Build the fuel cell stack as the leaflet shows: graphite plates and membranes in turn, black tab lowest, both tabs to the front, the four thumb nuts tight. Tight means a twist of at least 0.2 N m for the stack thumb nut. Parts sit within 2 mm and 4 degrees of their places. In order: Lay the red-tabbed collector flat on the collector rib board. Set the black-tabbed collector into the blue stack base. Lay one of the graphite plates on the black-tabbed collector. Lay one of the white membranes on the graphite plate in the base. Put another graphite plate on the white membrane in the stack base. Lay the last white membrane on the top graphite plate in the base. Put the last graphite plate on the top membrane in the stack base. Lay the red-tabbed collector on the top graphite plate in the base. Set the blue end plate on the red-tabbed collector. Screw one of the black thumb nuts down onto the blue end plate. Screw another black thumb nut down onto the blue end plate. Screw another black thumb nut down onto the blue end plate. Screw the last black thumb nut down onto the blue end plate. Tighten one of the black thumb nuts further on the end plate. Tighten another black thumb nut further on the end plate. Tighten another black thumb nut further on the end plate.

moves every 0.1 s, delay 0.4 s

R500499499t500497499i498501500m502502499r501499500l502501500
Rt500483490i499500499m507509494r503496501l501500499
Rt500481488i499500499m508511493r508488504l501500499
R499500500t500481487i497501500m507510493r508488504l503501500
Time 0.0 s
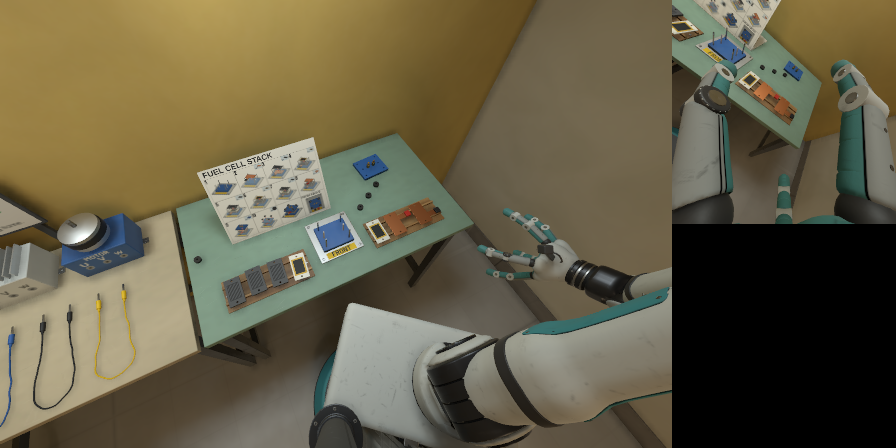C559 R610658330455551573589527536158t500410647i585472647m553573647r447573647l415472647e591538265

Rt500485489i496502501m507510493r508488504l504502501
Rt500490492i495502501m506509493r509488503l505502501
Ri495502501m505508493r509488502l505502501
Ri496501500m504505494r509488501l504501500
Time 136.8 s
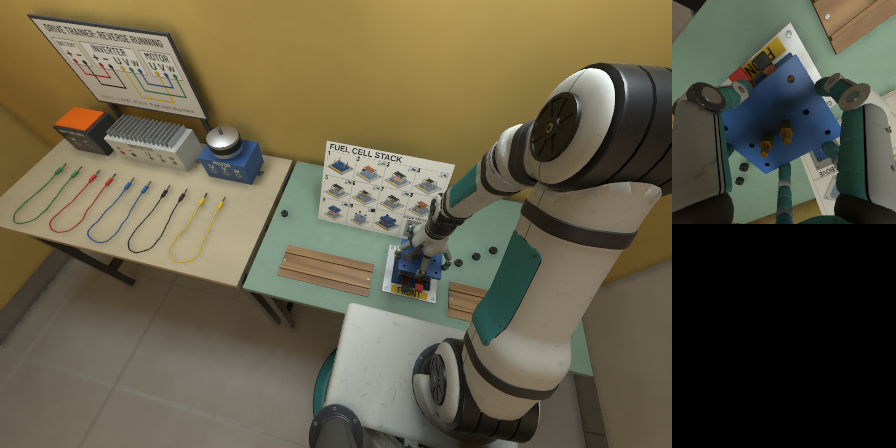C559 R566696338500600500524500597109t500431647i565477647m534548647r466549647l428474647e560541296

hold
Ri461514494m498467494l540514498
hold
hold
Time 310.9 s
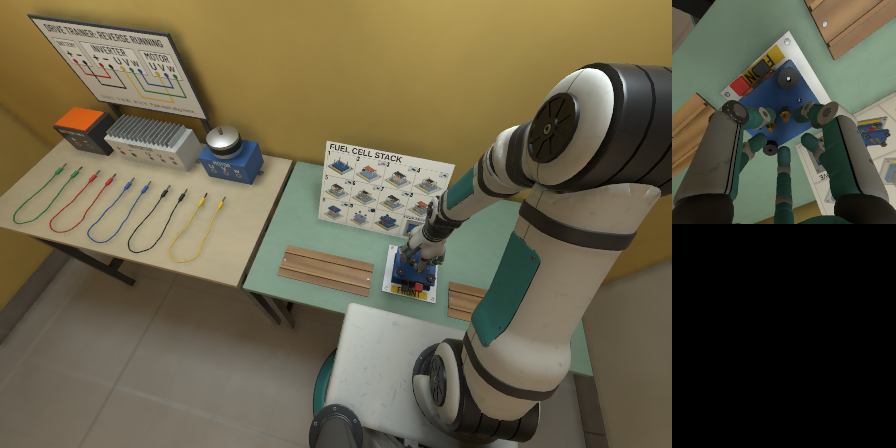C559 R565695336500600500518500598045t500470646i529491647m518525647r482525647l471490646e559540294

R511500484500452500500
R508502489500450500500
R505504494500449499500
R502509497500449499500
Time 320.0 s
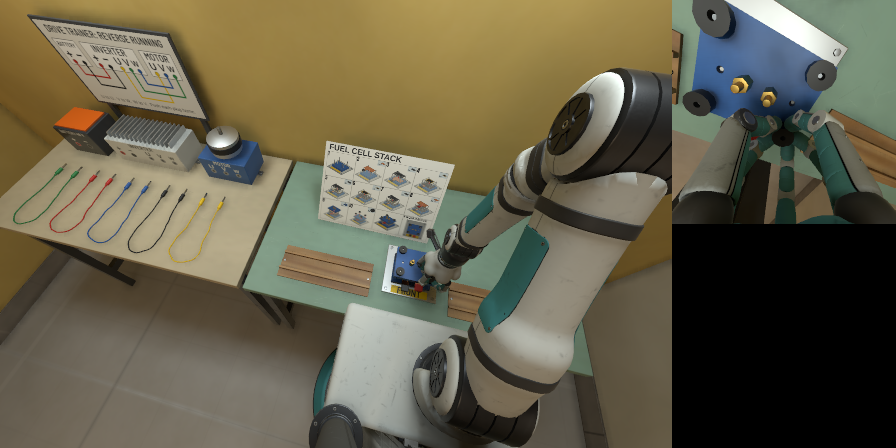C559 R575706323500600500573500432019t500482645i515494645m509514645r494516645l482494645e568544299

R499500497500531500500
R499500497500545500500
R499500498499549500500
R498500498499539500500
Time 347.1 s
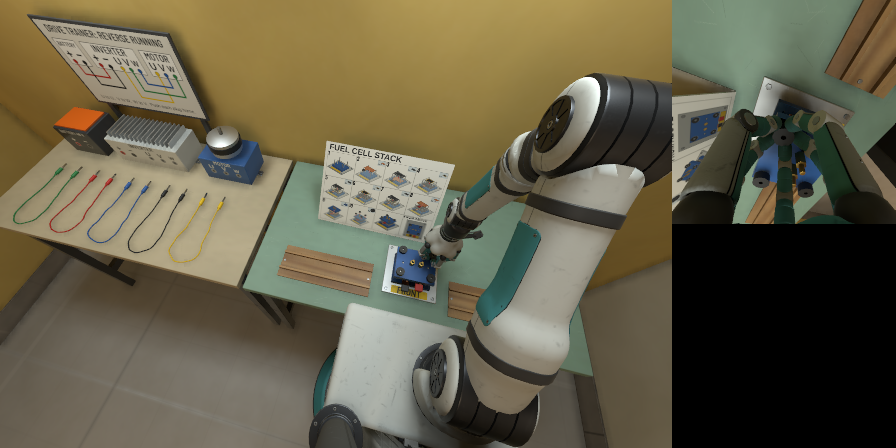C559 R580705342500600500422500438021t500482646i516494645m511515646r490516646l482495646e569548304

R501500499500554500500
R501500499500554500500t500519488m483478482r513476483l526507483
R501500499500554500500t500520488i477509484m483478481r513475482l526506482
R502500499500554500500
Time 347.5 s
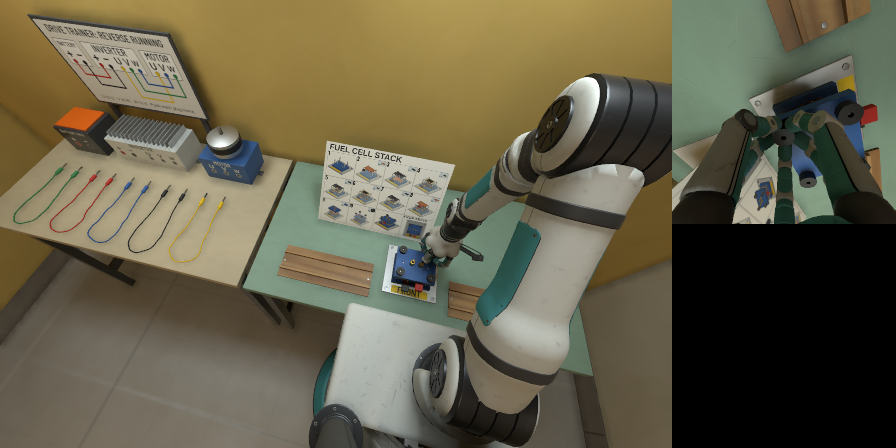C559 R580705342500600500401500512020t500482646i515495645m511515646r490516645l483495645e569548304

R502500499500554500500
R502500499500554500500
R502500499500554500500i478512483m481479481r510474481l527504482
R502500499500551500500
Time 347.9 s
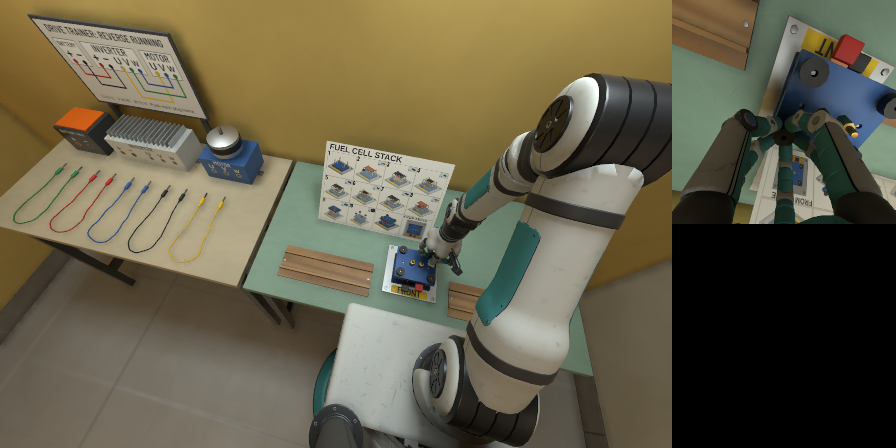C559 R580705342500600500440500580020t500483646i515494645m511514646r491516645l483495645e569548304

R502500499500533500500i478514483r508473482l527502483
Rt500520487i478515483m479481481r507473482l527501483
Rr507472482
Ri478516483m478481481
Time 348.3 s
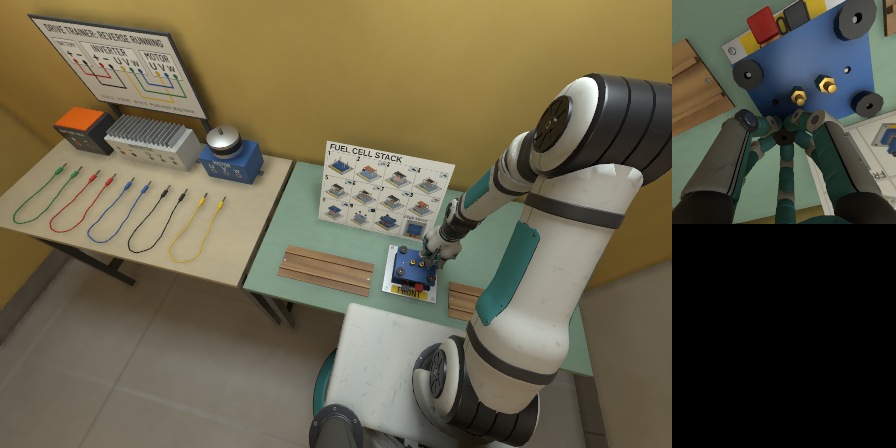C559 R580705342500600500515500599020t500483646i515492645m513513645r493517645l483497645e569548304

R502500498501504500500i477517482r506471481l528501482
R502500498501520500500
R502500499500534500500
R502500499500526500500t501521487i478517482l528500482
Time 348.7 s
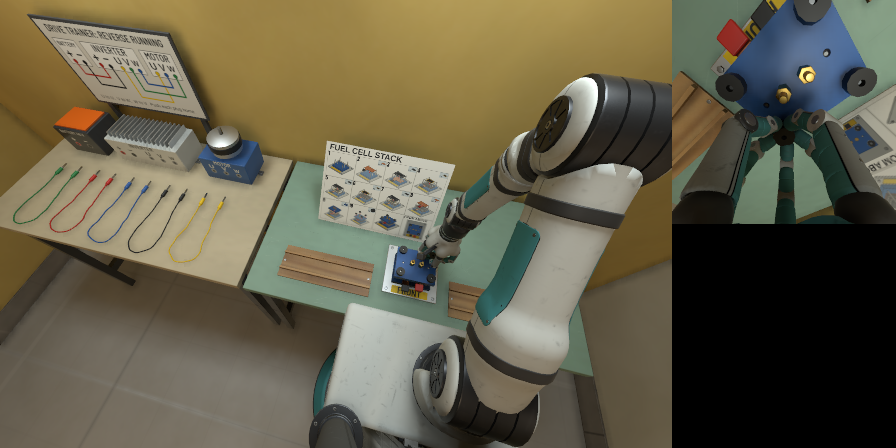C559 R580705342500600500533500594020t500483646i515492645m513513645r493516645l483496645e569548305

R502500498500511500500
Ri478518482m477481481r505470481l529499482
hold
R502500498500502500500
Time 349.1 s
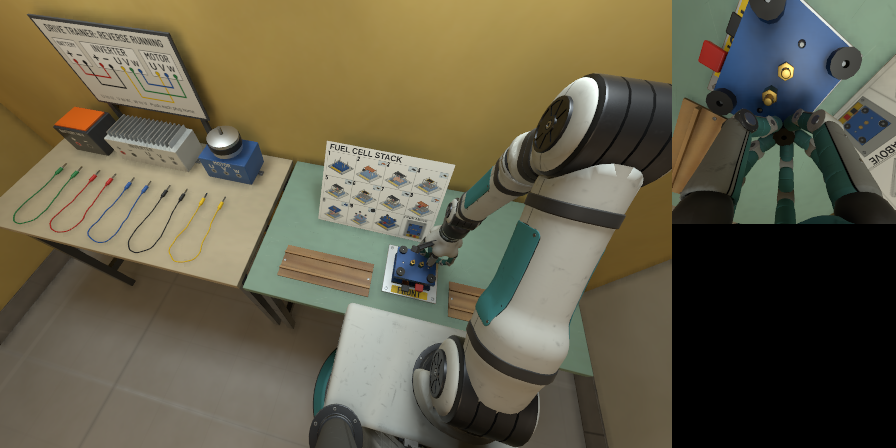C559 R580705342500600500560500580019t500483646i515492645m512513645r493516645l483496645e569548304

R502500498500512500500t501521487i478519482m477482481r505470481l529499482
R502500498500521500500
R502500498500516500500
R502500498500507500500t501521486i479519482r504470481l528498481
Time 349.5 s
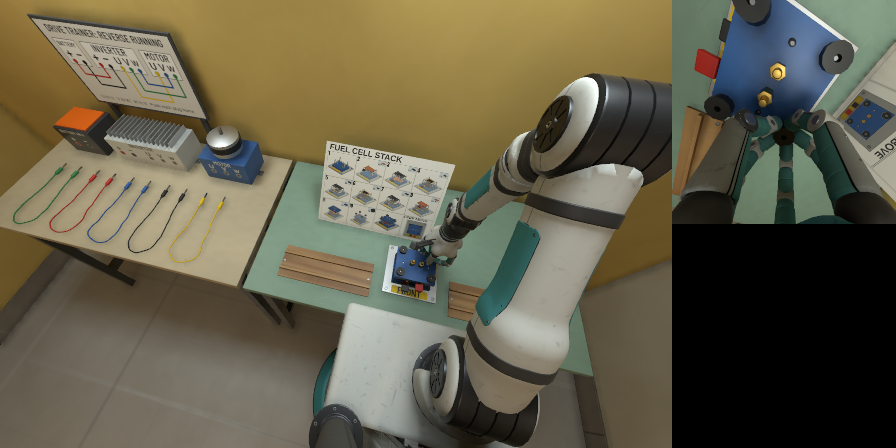C559 R580705342500600500564500577019t500482646i516493645m512513645r492516645l483495645e569548304

hold
Rt501521487i480520483m478483482r503470481l528498482
Rt501516491i482513487m483486487r506476486l521502488
R502498498t500506497i494505496m494495496r502492496l508500496
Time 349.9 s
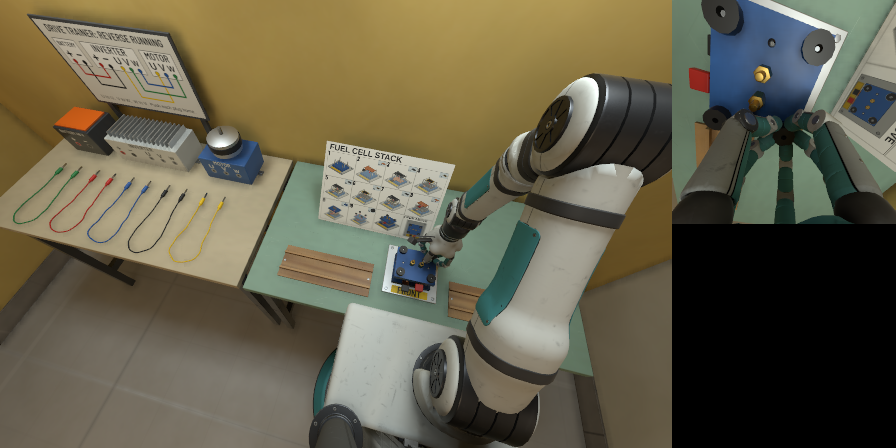C559 R580705342500600500578500563019t500482646i516493645m512513645r492516645l483495645e569548304

R502497498500502500500t500499500i500499500m501500500r500501500l500500501
R502496498500503500500l500499500
R501495498500506500500i500501500m499501500r499500500l500499500
R501495498500522500500t500500499i500502499r499500499l499499499
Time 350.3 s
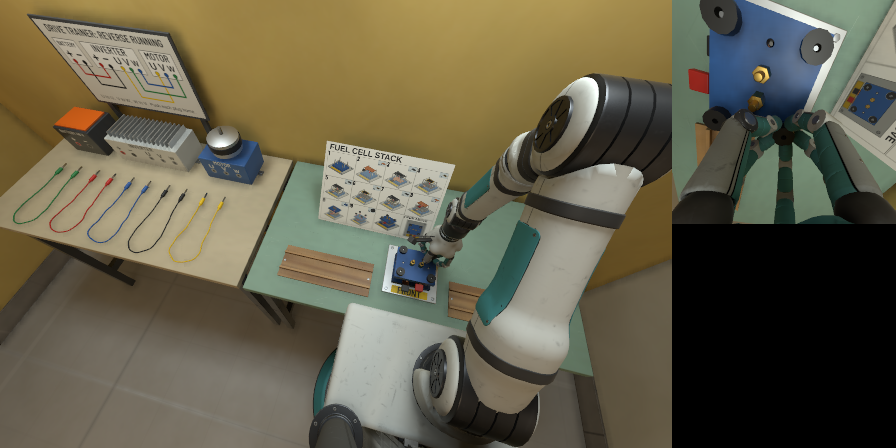C559 R580705342500600500578500563020t500482646i516493645m512513645r491516645l483495645e569548304

R501494499500536500500t500498499i502501499m500502499r497501500l497499499
R501496499500527500500t500494500i505501499m502506500r494504500l494498500
R501498499500511500500i507501500m503507500r495504501l494498501
Ri505500501m502505501r496503501
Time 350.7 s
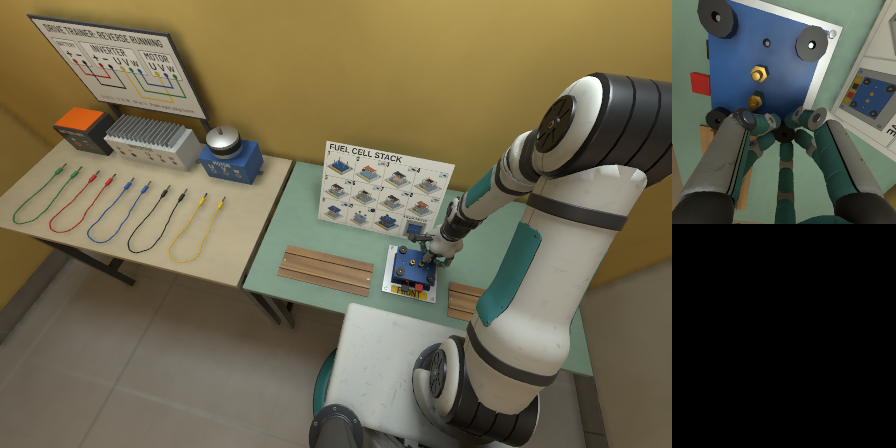C559 R580704342500600500583500555024t500480646i518491646m514515646r491518646l482494646e569548304

Rt500498500i503500501
R500500499t500501501i500500501m499500501r499500501l501500501
R500505498t500505500i496502500m497496500r502496500l504501500
R500508498500501500500t500506500i493503500r504493500l505501500
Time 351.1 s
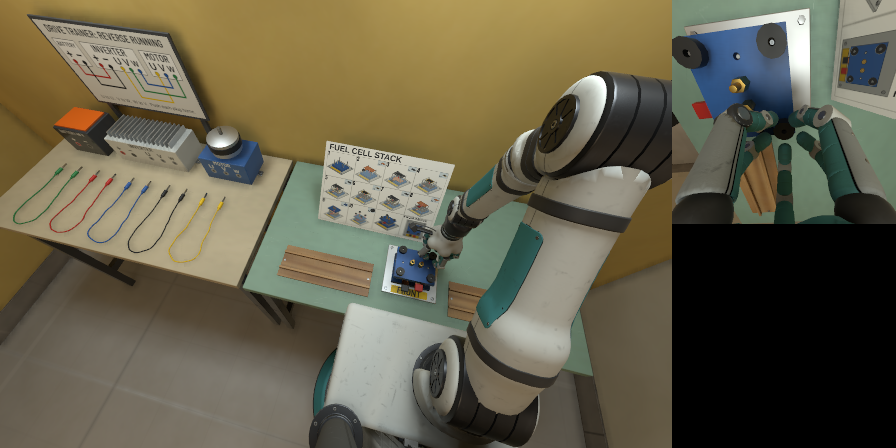C559 R580703342500600500596500526035t500474646i524492646m515520646r486521646l476492646e569547303

R501506499t500506500i495502500m497496500r503496500l505502500
R501502500501501500500t500505500i495501500m497496500r503496500l505502500
R501501499501502500500t500504500i501500500m497496500r502497500l505502500
R501501499500507500500t500504498i493502497m496494497r504495497l506502497
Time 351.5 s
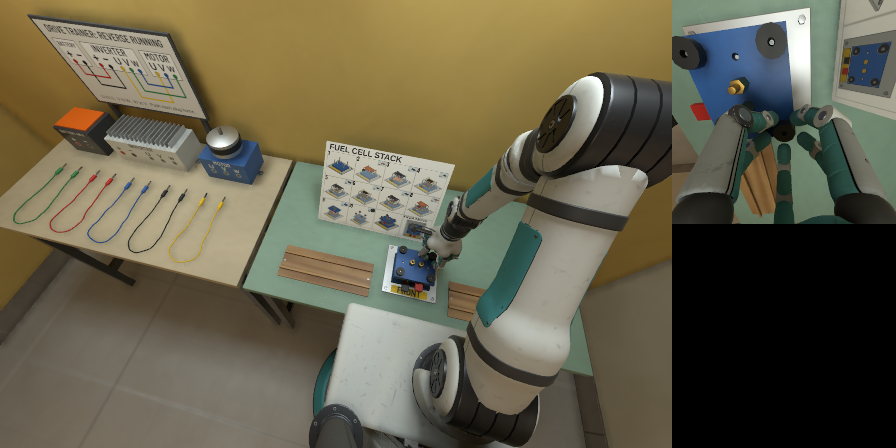C559 R580705342500600500596500526032t500477647i523492647m514519647r486520646l477493647e569548304

R501502499500523500500t500512493i482506489m489485489r510486490l516504490
R501502499500537500500t500518488i473509482m483478481r515480483l524507483
R501501499500528500500t500517489i477509484m481480482r512482485l522506485
Rt500518489i475510483m475481480r512479484l523504485
